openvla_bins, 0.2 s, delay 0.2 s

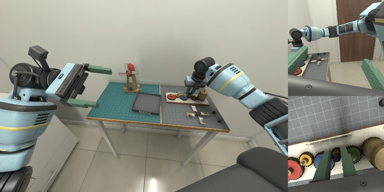R 308 -23 648, 1 64 77, 99 7 -8, 20. L -126 -29 285, 99 13 -4, -13 86 -50, 110. Head -17 41. Camera 463, 0 -75 -66

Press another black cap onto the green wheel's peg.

128 118 118 128 128 128 67 128 128 128 128 128 128 255 128 128
